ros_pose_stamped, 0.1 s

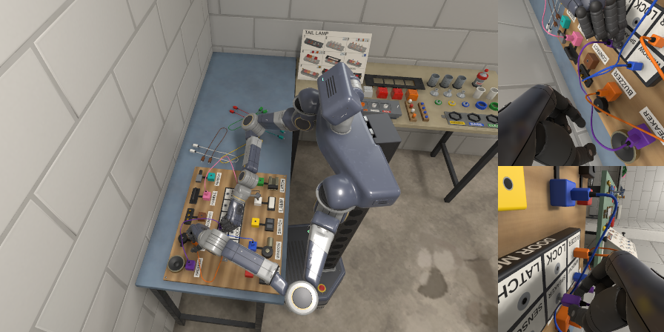R 460 86 71, 75 14 -64, -18 98 0, 3, tips 15 34 124, 16 58 125, 6 45 63, -10 43 56, -22 42 51. L 563 196 162, 58 11 -81, 6 98 17, 13, tips 15 -27 125, 15 -67 125, 7 -44 74, -10 -40 66, -21 -39 59. Base. Camera 397 709 1289, -5 -61 -79, -100 9 0
right_pose: {position: {x: 0.4604, y: 0.0864, z: 0.0708}, orientation: {x: -0.083, y: 0.903, z: 0.037, w: 0.420}}
right_gripper: {position: 0.0027}
right_thumb: {thumb_x: 0.0154, thumb_y: 0.0337, thumb_z: 0.1237}
right_index: {index_x: 0.0164, index_y: 0.0579, index_z: 0.1255}
right_middle: {middle_x: 0.0064, middle_y: 0.0450, middle_z: 0.0627}
right_ring: {ring_x: -0.0101, ring_y: 0.0428, ring_z: 0.0560}
right_little: {little_x: -0.0219, little_y: 0.0422, little_z: 0.0511}
left_pose: {position: {x: 0.5632, y: 0.1962, z: 0.1617}, orientation: {x: 0.057, y: 0.950, z: 0.074, w: 0.298}}
left_gripper: {position: 0.0131}
left_thumb: {thumb_x: 0.0153, thumb_y: -0.0271, thumb_z: 0.1245}
left_index: {index_x: 0.0152, index_y: -0.0667, index_z: 0.1252}
left_middle: {middle_x: 0.0065, middle_y: -0.0436, middle_z: 0.0742}
left_ring: {ring_x: -0.0099, ring_y: -0.0402, ring_z: 0.0663}
left_little: {little_x: -0.0211, little_y: -0.0394, little_z: 0.0594}
base: {forward: 0.0000, left: 0.0000, turn_left: 0.000}

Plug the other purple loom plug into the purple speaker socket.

right_pose: {position: {x: 0.4606, y: 0.0860, z: 0.0666}, orientation: {x: -0.083, y: 0.903, z: 0.036, w: 0.420}}
right_gripper: {position: 0.0000}
right_thumb: {thumb_x: 0.0169, thumb_y: 0.0446, thumb_z: 0.1202}
right_index: {index_x: 0.0176, index_y: 0.0463, index_z: 0.1213}
right_middle: {middle_x: 0.0063, middle_y: 0.0448, middle_z: 0.0633}
right_ring: {ring_x: -0.0102, ring_y: 0.0431, ring_z: 0.0559}
right_little: {little_x: -0.0210, little_y: 0.0413, little_z: 0.0516}
left_pose: {position: {x: 0.5634, y: 0.1961, z: 0.1615}, orientation: {x: 0.057, y: 0.950, z: 0.074, w: 0.298}}
left_gripper: {position: 0.0129}
left_thumb: {thumb_x: 0.0156, thumb_y: -0.0268, thumb_z: 0.1248}
left_index: {index_x: 0.0150, index_y: -0.0664, index_z: 0.1252}
left_middle: {middle_x: 0.0065, middle_y: -0.0435, middle_z: 0.0742}
left_ring: {ring_x: -0.0099, ring_y: -0.0404, ring_z: 0.0656}
left_little: {little_x: -0.0217, little_y: -0.0394, little_z: 0.0590}
